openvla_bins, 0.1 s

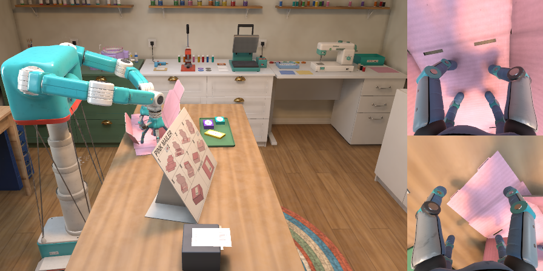R -229 23 1621, -1 90 43, -26 -42 87, 125, tips 0 -70 123, 69 0 123, 0 69 123, -70 0 123. L -308 -52 1859, -2 90 44, 67 -32 68, 65, tips 0 39 122, 49 0 123, 0 -40 122, -35 0 121. Base. Camera 773, 1 -90 -43

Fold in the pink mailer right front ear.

119 129 121 128 136 131 255 128 128 128 128 128 128 128 128 128 128 128 128 128 128 128 128 128 128 155 128 128 128 128 128 128 128 128 128 128 128 128 128 128 128
